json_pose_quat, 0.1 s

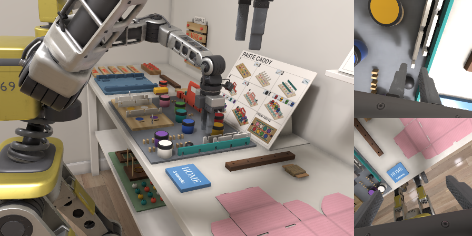R 420 -200 408, 0 0 -100, -19 -98 0, 110. L 466 106 76, 0 0 -100, 19 -98 0, 22. Base. Camera 131 -798 487, 23 90 -37, 97 -23 6
{"right": {"position": [0.420, -0.200, 0.408], "rotation": [0.001, -0.995, 0.095, 0.001], "gripper": 0.110}, "left": {"position": [0.466, 0.106, 0.076], "rotation": [0.001, 0.996, 0.094, 0.000], "gripper": 0.022}, "base": [0.000, 0.000, 0.000]}

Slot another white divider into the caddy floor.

{"left": {"position": [0.466, 0.106, 0.061]}}
